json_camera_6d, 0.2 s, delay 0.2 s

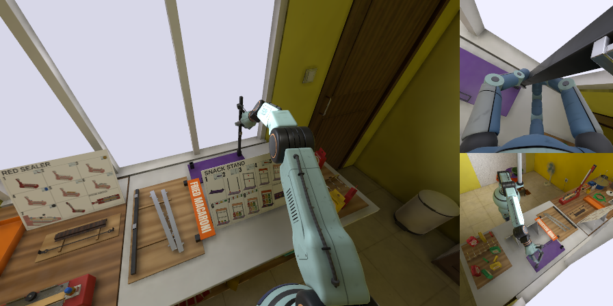R 71 -176 1005, -32 8 94, 90 -27 33, 8, tips 0 -21 146, 4 5 144, -7 6 143. Base. Camera 1578, 0 -75 -66
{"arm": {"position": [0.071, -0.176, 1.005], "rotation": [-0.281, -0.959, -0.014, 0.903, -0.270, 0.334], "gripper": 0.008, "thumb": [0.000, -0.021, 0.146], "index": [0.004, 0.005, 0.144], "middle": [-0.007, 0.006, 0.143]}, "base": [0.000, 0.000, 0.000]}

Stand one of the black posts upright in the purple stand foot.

{"arm": {"position": [0.071, -0.176, 1.005], "rotation": [-0.281, -0.960, -0.014, 0.903, -0.270, 0.335], "gripper": 0.011, "thumb": [0.000, -0.023, 0.147], "index": [0.006, 0.006, 0.145], "middle": [-0.009, 0.007, 0.143]}, "base": [0.000, 0.000, 0.000]}
